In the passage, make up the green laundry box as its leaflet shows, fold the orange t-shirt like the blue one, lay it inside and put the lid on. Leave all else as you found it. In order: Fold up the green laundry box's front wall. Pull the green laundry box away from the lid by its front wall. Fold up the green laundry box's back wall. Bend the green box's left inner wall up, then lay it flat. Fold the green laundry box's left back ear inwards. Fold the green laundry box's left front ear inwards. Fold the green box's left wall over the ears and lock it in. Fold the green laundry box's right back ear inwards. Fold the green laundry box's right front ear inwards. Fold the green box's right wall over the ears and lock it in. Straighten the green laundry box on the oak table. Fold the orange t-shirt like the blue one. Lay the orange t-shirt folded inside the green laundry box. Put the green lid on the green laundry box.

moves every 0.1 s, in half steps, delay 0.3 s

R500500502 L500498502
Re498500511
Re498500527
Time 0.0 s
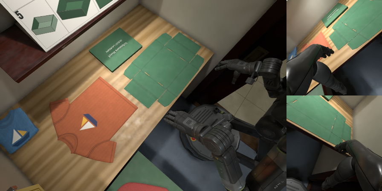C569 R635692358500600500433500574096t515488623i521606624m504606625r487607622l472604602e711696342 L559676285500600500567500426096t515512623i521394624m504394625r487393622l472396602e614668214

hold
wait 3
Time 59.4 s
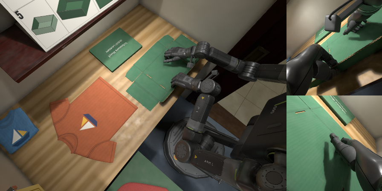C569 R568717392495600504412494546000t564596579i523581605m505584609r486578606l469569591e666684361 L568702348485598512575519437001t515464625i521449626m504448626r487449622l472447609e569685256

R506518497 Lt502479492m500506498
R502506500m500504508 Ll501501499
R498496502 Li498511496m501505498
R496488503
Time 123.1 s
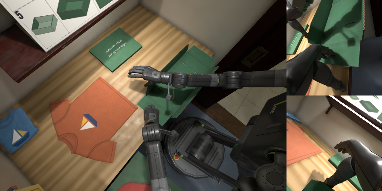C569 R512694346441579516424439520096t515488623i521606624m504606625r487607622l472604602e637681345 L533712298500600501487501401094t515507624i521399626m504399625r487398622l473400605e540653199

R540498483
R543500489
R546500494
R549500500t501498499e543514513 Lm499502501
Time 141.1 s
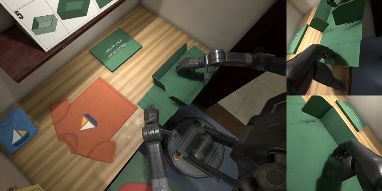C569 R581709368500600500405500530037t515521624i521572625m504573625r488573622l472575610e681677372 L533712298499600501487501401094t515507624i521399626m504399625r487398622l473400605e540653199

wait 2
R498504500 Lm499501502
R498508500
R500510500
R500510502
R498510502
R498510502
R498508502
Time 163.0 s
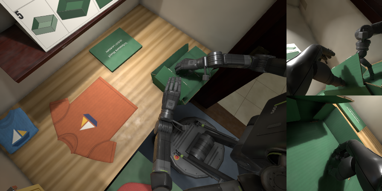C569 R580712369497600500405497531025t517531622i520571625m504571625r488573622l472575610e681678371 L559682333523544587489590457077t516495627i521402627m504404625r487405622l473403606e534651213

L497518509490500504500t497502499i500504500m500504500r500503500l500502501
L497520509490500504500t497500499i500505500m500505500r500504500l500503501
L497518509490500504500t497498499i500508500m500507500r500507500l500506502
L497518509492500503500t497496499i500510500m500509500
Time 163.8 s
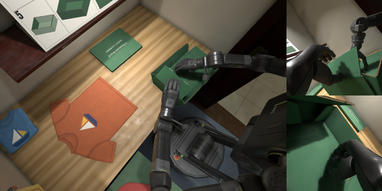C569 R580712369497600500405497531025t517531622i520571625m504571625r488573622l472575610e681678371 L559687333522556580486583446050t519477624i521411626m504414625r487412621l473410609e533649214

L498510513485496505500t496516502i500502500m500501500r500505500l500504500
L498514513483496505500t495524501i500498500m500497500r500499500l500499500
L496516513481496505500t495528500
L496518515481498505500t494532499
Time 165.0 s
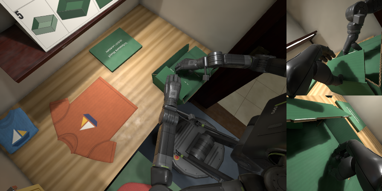C569 R580712368497600500405497531026t517531622i520572625m504572625r488573622l472575610e681678371 L559688338514579559484561423057t518484624i521411625m504411625r487411622l472408608e531648217

L493550509481500505500t495519498i500501500m500501500r500501500l500501501e500508522
L493550507481502505500t498510500i500502500e498504523
L493550507483504505500t499498501i500507500m500504500e498500523
L495546509485504505500t496512501i500501500m500500501e496494525
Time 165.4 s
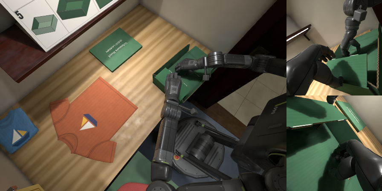C569 R580712368497600500405497531026t517531622i520572625m504572625r488573622l472575610e681678371 L559688339511587548482549415063t516489624i521411625m504411625r487411622l473408608e530647221

L495542509485504505500t493518502i500498500m500499500e498496525
L495540509t492523502
L495540507t490526501
Lt489528500
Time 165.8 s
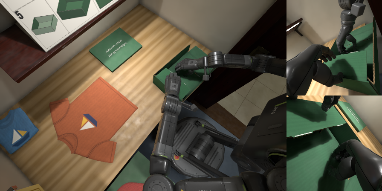C569 R580712368497600501405497531026t516530622i520572625m504572625r488573622l472575610e681678371 L559691339509593536479537409048t521478622i521416625m504414625r487411622l473411609e528643227

Lt488530499
Lt488531498
L492542499498500500500t487531498
L491540497492500503500t487531497
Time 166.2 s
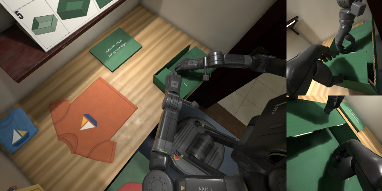C569 R580712368497600500405497531026t516530622i520572625m504572625r488573622l472575610e681678371 L559691340508595531478533408055t520481623i521412625m504412625r487411622l473411609e528642229

L492538499490502504500t488529496
L496536503490502502500
L504506510494502499500t506499501
L507498507492502501500t509492503
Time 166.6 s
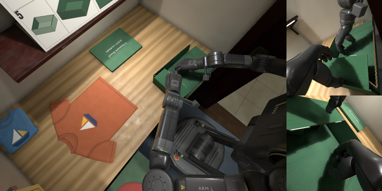C569 R580712368497600500405497531027t517530622i520572625m504572625r488573622l472575610e681678371 L559690340507596529478530407069t512496624i521412625m504412625r487411622l473411609e528641230

R512530498 L507496507490502502500t512489503
L505498505488502502500t513488503
L505500505488504502500t512491504i500502500m500501500
L505500505488504502500t509480504i500508500m500504500r500502500
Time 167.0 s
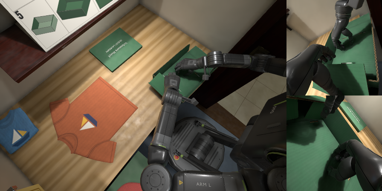C569 R579712369497600500405497531027t516529622i520571625m504570625r488573622l472575610e681678371 L558693339505598520476521405087t503514619i521412625m504412625r487411622l473411609e527640233

L503500506486502502500t507485504i500506500r500502500l500506500
L501500506486504502500t505487502i500501500m500501500l500498499
L499502506486504502500t504488501m500499500
L499502506486506502500t503490500i500499500
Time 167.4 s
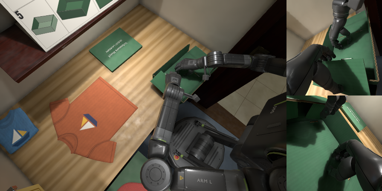C569 R580712369497600500405497531027t516529622i520571625m504571625r488573622l472575610e681677371 L559692339503599511472511405076t510505623i521415625m504413625r488410621l473410609e527637238

L497502507487506504500t502491500
L497500507485506505500t501496500i500499500m500499500r499502500
L495500505489506504500t501500500i500498500r499501500
L494500503492508501500t500505500i500495500m500497500r499500500l499497499
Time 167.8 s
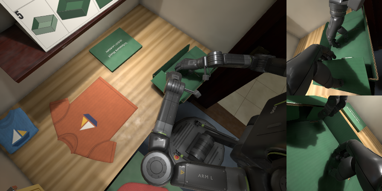C569 R580712369497600500405497531027t517530622i520571625m504571625r488573622l472575610e681677371 L559692339501600501469501405062t514492625i521416625m504414625r489409621l473410609e526635243

L492502501498510500500t500510500i500493500m500495500r499499500l499496499
L492502501500510500500t500510500i500493500m500494500r499499500l500496499
L490502500502508498500t500506499i500497500m500497500r499501501l500498500
L489502498504508497500t500506499i500495500m500495500r498497501l500495498
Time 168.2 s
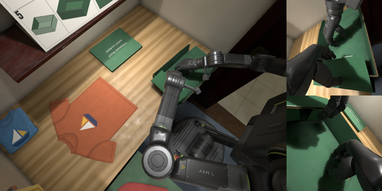C569 R580712369497600500405497530027t517530622i520571625m504571625r488573622l472575610e681677371 L558692339498600494464494407061t515489625i521414626m504413625r489408621l473410608e527633247

L489502498506508497500r498497501
L494502499r498497500l500495498
Ll500496498
L500502502
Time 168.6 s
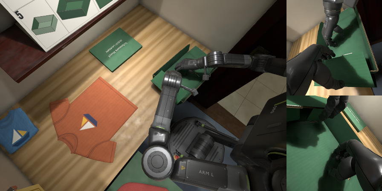C569 R580712369497600500405497530027t517530622i520571625m504571625r488573622l472575610e681677371 L557692339498600496458495409077t515499624i521407626m504407625r488405622l472407608e527633246

Lr500501500
Lr501501500l500499500
hold
L500502500l499500500
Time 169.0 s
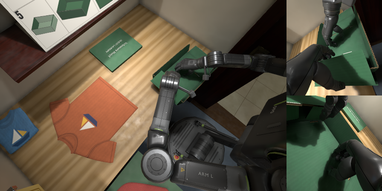C569 R580712369497600500405497530027t517530622i520571625m504571625r488573622l472575610e681677371 L556692339499600498456497410083t515502624i521404626m504404625r487403622l473402605e527634245

L502500500l500501501
Lt500499501l500502501
hold
hold
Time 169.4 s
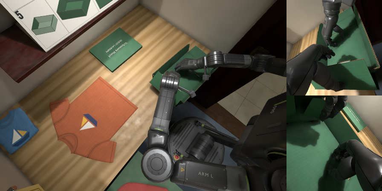C569 R580712369497600500405497530027t517529622i520571625m504571625r488573622l472575610e681677371 L556692339499600497456497410084t515503624i521404626m504404625r487403622l472401605e527634245

hold
L498500500506498497500t502498500
L496496499513496494500e497506472
L493494497519494491500
L493494497519494491500
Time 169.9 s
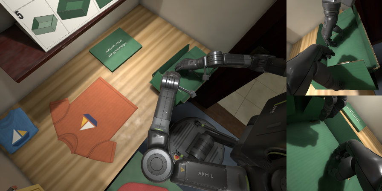C569 R580712369497600500405497530027t517529622i520571625m504571625r488573622l472575610e681677371 L556692338499600497456497410084t514503624i521404626m504404625r488403622l473404607e527634245

L493494497519494491500
L495494497519494491500
L495494497519494493500
L495496497519494493500
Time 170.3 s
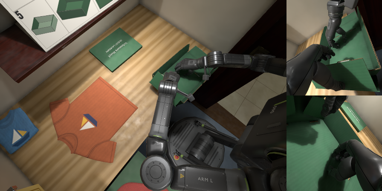C569 R580712369497600500405497530027t517529622i520571625m504571625r488573622l472575610e681678371 L556691338504600507459508409083t515502624i521404626m504404625r488403622l473404607e526635239

L495496497519494493500
L495494497519494493500t501499501
L495496497519496493500
L495496497519496493500i500499500r500502500l499500500
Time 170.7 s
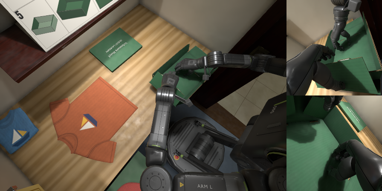C569 R580712369497600500405497530027t517529622i520571625m504571625r488573622l472575610e681678371 L555690338508598520464522409083t515502624i521404626m504404625r488403622l473404607e527638231

L495498497519496493500t500494500i500502500m500502500r500501500
L495498497519496493500t500490500i500504500m500503500l500499500
L495498495519496493500t500489500i500505500
L497496496521496492500t499503500i500499500m500499500
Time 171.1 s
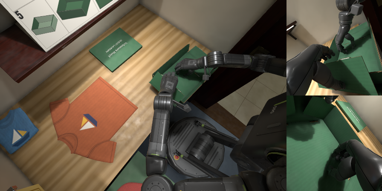C569 R580712369497600500405497531027t517529622i520571625m504571625r488573622l472575610e681678371 L554688337512594533468535412083t515502625i521404626m504404625r488404622l472405607e528641225

L497496496521496492500t499508499
L497498496519498493500t499506499i500500499m500501500r500503500l500502501
L497500494517498493500i500502500
L497500494517496495500
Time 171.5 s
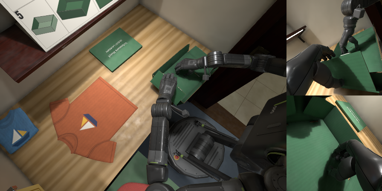C569 R580712369497600500405497531027t517530622i520571625m504571625r488573622l472575610e681678371 L553687336515588545472548417073t515495625i521408626m504406625r488404622l472404607e530645219

L497500494519496495500t501500500
L497500494519496495500t502500500
L497502494517498493500t502499500
L497502494517498493500t502496500i500502500m500503500r500502500l500502501
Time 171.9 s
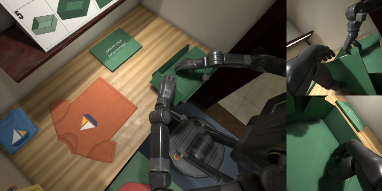C569 R580712369497600500405497531027t517529622i520571625m504571625r488573622l472575610e681678371 L553686335518581556476559423078t514501624i521408625m504407625r488407622l472406607e535653214

L499504496517498495500t501494501i500504500m500505500r500505500l500504502e542550487
L499504494519498495500i500504500
L499506494517500495500t501491501m500501500
L497506492517500493500t501484499i500506500m500503500r500504500l500503500
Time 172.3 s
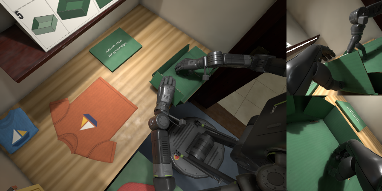C569 R580712369497600500405497531027t516529622i520571625m504571625r488573622l472575610e681678371 L552685333519573566480569430076t514499624i521408626m504408625r488408622l472406608e542662209

L497506494511500496500t502475497i500511500m500506499
L497506496508500499500t502472496i499514500m500507500l500502500
L497510496506500499500m500508499
L499516494t503479495i499519498m500512499r500505500l500505500
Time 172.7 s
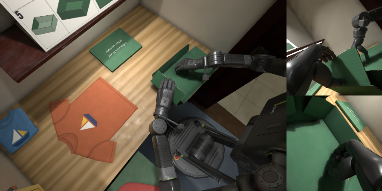C569 R580712369497600500405497531027t516530622i520571625m504571625r488573622l472575610e681678371 L552686331521563574483577439065t515491625i521412626m504411625r488413622l473411609e551672207

L498512498496500501500t502487496i500516497m500513499r500510500l500510500
L498506502486500502500i500512498m500512499r500510500l500510500
L499504506481500505500t498521505i501494501m500502501
L499504506479500506500t498521506i501491502m500499501r500504500l500504500
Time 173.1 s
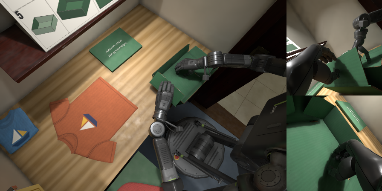C569 R580712369497600500405497531027t516530622i520571625m504571625r488573622l472575610e681678371 L551687330521560577484580442025t516463621i520426625m504420624r488416622l473414609e555675206

L501504506477500506500i501490502m500498501l500502500e444440503
L501502506477500506500t500506501
L499502506477500506500
L499502508477500506500
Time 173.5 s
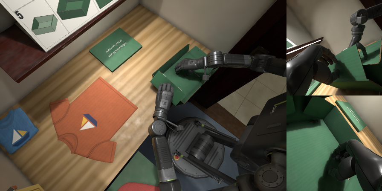C569 R580712369497600500405497531027t516530622i520571625m504571625r488573622l472575610e681678371 L551689330520568570482573434029t515472623i521429625m504428625r488426622l473425609e549669206

L499502508477500506500i500501500
L499502506479500506500i500502500
L499502504485500505500i500503500
Li500503500
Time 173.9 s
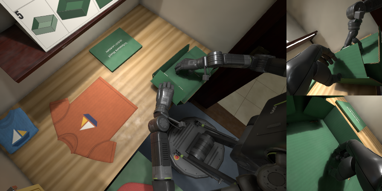C569 R580712369497600500405497531027t516530622i520571625m504571625r488573622l472575610e681678371 L551690330517579559479561424037t515478624i521425626m504428625r488428622l473426609e538656208

Li500503500
hold
hold
hold
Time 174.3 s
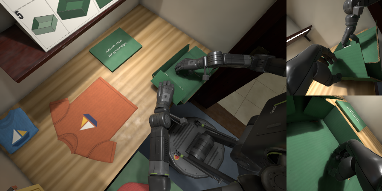C569 R580712369497600500405497531027t516530622i520571625m504571625r488573622l472575610e681678371 L551690330514585550477552418036t515478624i521427626m504428625r488428622l473426609e533647211

Li500501499
L499500504
hold
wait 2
L498500502494502501500t500504500i499495500m500496500r500495500l500495500e491482508
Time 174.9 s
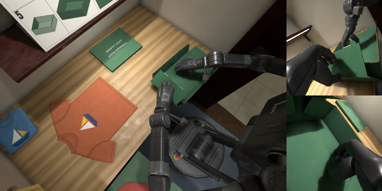C569 R580712369497600500405497531027t516530622i520571625m504571625r488573622l472575610e681678371 L551690330514585550477552418035t515478624i521429625m504428625r488428622l473426609e533647211

L498498502490502502500i499493500
L496498501487500504500
L498500500489500504500t500502500i500495500m500498500
L496502501t500507500i500491500m500494500r500495500l500495500
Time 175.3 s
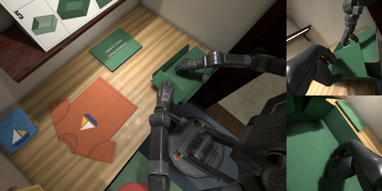C569 R580712369497600500405497531027t516530622i520571625m504571625r488573622l472575610e681678371 L551690330514586548476550417039t515480624i521427625m504426625r488425622l473423609e532646212

L496504501t500506500r500495500
L494504501i501493500l500496500
L494504501502500500500t500502500m500498500r500498500l500498500
L494506501508500497500t500504500i501495500m500496500r500496500l500498500
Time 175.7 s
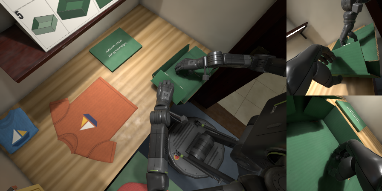C569 R580712369497600500405497531027t516529622i520571625m504571625r488573622l472575610e681677371 L550690330512589543476545414051t515485624i520418625m504421625r488420622l473418609e530641214

L496508501511500496500l500498500
L498508500513500496500l500498500
L498508500513500496500t500502500m500498500r500498500l500498500
L500508500513500496500i500500501
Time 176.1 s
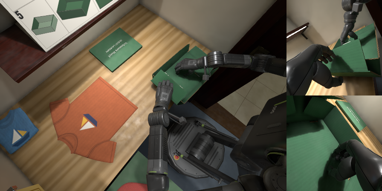C569 R580712369497600500405497531027t516529622i520571625m504571625r488573622l472575610e681677371 L549691329514588546476548416061t515490624i521412625m504416625r488416622l472414609e531644213

L500508500513500496500l500499500
L502506502514500498500i499502501
L502506502513500496500i499503500
L502506502513500496500i500503500
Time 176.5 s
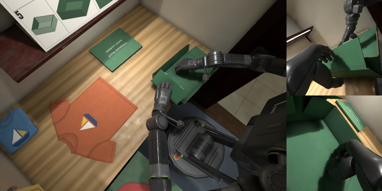C569 R580712369497600500405497531027t516529622i520571625m504571625r488573622l472575610e681677371 L549693329516582554477557421065t515492624i521410625m504414625r488413622l472412609e535652209

L500508502513500496500t500498500i500500499m500502500r500502500l500502500
L503506504514500498500i501503500
L503506504511498496500t500499500i500499500m500500501
L503504504511498496500t500492500i500504500m500502500
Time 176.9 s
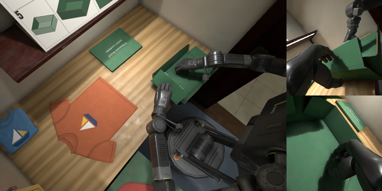C569 R580712369497600500405497531027t516529622i520571625m504571625r488573622l472575610e681677371 L549693329518576562479565427064t515492624i521412626m504414625r488413622l472412609e542660207

L504504501511500496500t501485499i500507500m500504500
L504504501514500498500t501480498i500511500m500506499e526530500
L505506503513500496500t500504500i500502500m500501500r500503500l500502500
L503506504513500496500i501500500
